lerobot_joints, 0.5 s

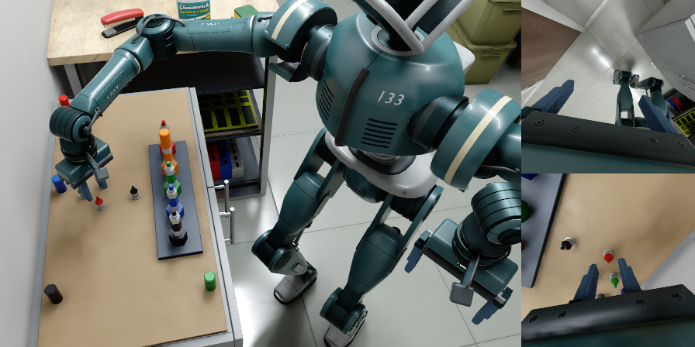R joints 77 55 -82 77 -97 86 -79, 525 -384 78, 0 0 -100, 99 17 0, 35. L joints -2 110 22 130 -61 92 -136, 298 320 277, 0 0 -100, 0 -100 0, 110. Torso joints 376. Base. Camera 751 323 939, -48 -43 -77, -70 71 4
{"right_j1.pos": 77.2, "right_j2.pos": 55.2, "right_j3.pos": -82.3, "right_j4.pos": 76.6, "right_j5.pos": -96.7, "right_j6.pos": 85.7, "right_j7.pos": -78.5, "right_grip.pos": 31, "left_j1.pos": -1.6, "left_j2.pos": 110.5, "left_j3.pos": 22.2, "left_j4.pos": 129.6, "left_j5.pos": -61.4, "left_j6.pos": 91.7, "left_j7.pos": -135.6, "left_grip.pos": 100, "t1.pos": 376.1, "forward.pos": 0.0, "left.pos": 0.0, "turn_left.pos": 0.0}

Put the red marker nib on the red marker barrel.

{"right_j1.pos": 73.4, "right_j2.pos": 53.3, "right_j3.pos": -85.4, "right_j4.pos": 73.1, "right_j5.pos": -97.3, "right_j6.pos": 78.7, "right_j7.pos": -79.5, "right_grip.pos": 31, "left_j1.pos": -1.6, "left_j2.pos": 110.4, "left_j3.pos": 22.1, "left_j4.pos": 129.7, "left_j5.pos": -61.5, "left_j6.pos": 91.6, "left_j7.pos": -135.6, "left_grip.pos": 100, "t1.pos": 376.9, "forward.pos": -0.1, "left.pos": -0.2, "turn_left.pos": 0.0}
